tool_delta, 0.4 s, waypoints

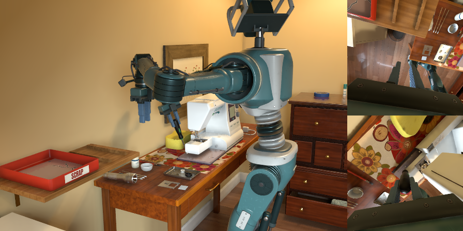R 5 434 1815, 33 94 2, 81 -29 51, 25. L -112 287 1286, 0 100 1, 48 0 88, 24. Base. Camera 1382, 0 21 98, 100 2 0

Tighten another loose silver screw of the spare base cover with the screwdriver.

R500502502500500603475 L500500500500500500501 B500500500
